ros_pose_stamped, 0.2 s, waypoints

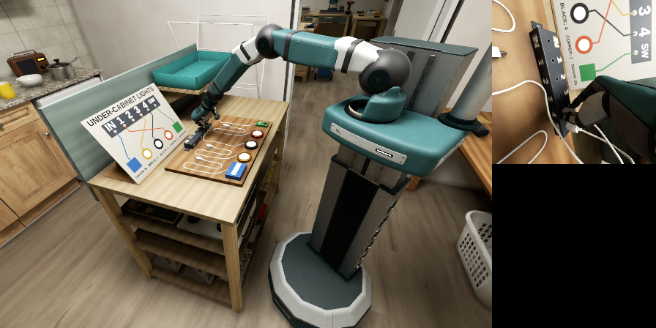R 245 -715 68, -38 -33 -87, 79 -60 -12, 0, tips 16 36 124, 16 58 125, 7 45 63. Base. Camera 696 268 644, -46 -63 -62, -80 60 -2
pose: {position: {x: 0.2452, y: -0.7152, z: 0.0676}, orientation: {x: 0.857, y: 0.445, z: -0.253, w: 0.059}}
gripper: {position: 0.0003}
thumb: {thumb_x: 0.0164, thumb_y: 0.0364, thumb_z: 0.1244}
index: {index_x: 0.0157, index_y: 0.0582, index_z: 0.1251}
middle: {middle_x: 0.0069, middle_y: 0.0452, middle_z: 0.0628}
base: {forward: 0.0000, left: 0.0000, turn_left: 0.000}

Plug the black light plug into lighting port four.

pose: {position: {x: 0.2421, y: -0.7131, z: 0.0589}, orientation: {x: 0.854, y: 0.450, z: -0.255, w: 0.057}}
gripper: {position: 0.0000}
thumb: {thumb_x: 0.0195, thumb_y: 0.0591, thumb_z: 0.1154}
index: {index_x: 0.0208, index_y: 0.0348, index_z: 0.1155}
middle: {middle_x: 0.0069, middle_y: 0.0453, middle_z: 0.0627}
base: {forward: 0.0001, left: 0.0000, turn_left: 0.000}
